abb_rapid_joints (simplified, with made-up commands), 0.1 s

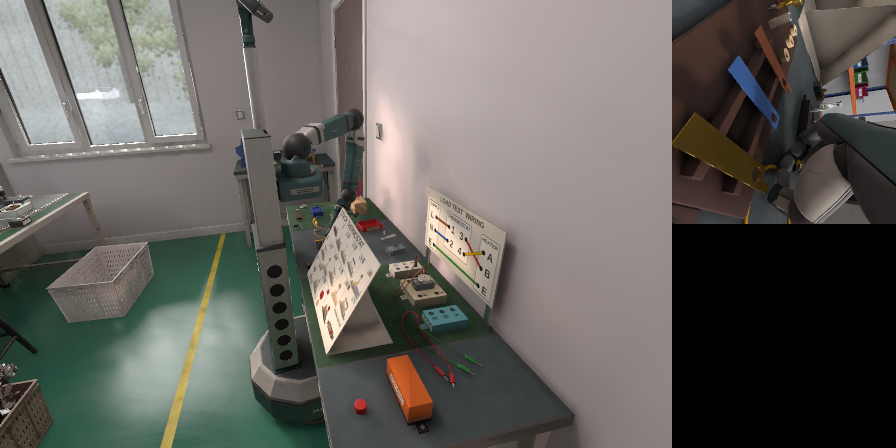R joints -27 71 121 35 134, 183 78 800, -47 24 -85, -47 -88 0, 0, tips 18 41 105, 20 53 107, 6 45 63. Torso joints 780. Base. Camera -170 -1275 1491, 26 88 -40, 95 -30 -4
MoveAbsJ [-27.3,70.9,121.5,35.0,134.3], v10, fine, tool0;
g_MoveTo 0.0;
Set_thumb [18.5,40.7,104.8];
Set_index [19.5,53.4,106.7];
Set_middle [6.4,44.7,62.8];
Set_torso [779.6];
Set_base [0.0,0.0,0.0];

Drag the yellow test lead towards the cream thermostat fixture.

MoveAbsJ [-32.6,70.7,122.0,34.9,133.5], v300, fine, tool0;
g_MoveTo 0.4;
Set_thumb [18.2,42.9,103.8];
Set_index [20.1,49.5,105.1];
